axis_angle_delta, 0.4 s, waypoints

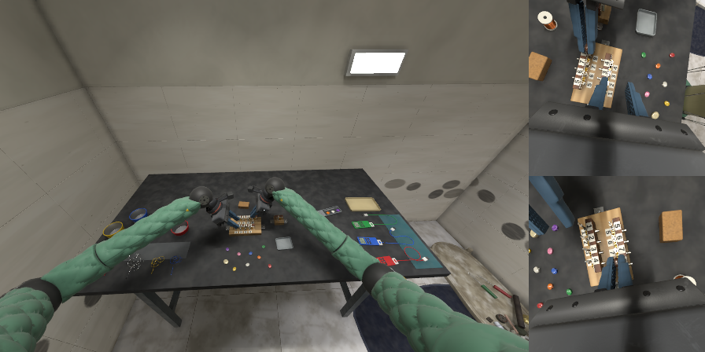R 734 63 70, -3 50 -86, 100 6 0, 7. L 659 134 104, 4 -59 -81, -100 -6 -1, 32. Camera 148 3 771, 79 0 -61, 1 -100 0

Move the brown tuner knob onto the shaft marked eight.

right position: 0.0 0.0 -1.1; rotation: -0.93 0.19 -0.31 0.3; gripper: 0.6
left position: 0.1 0.0 0.0
